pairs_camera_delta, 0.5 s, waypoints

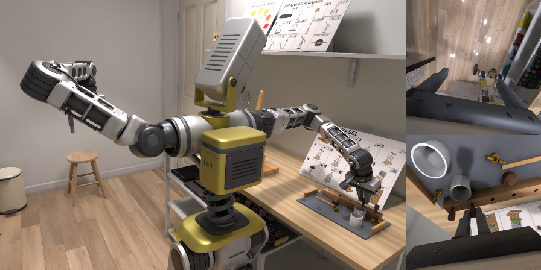R 636 253 1093, 35 80 49, -53 -26 80, 14. L -416 -27 1022, -3 96 29, 85 -13 52, 110. Base. Camera 612, 3 -96 -29

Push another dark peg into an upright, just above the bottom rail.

R: position x=+2 y=-42 z=-14 rotation rx=-0.1 ry=+0.9 rz=+0.3 grip=-14 | L: position x=+0 y=+0 z=+0
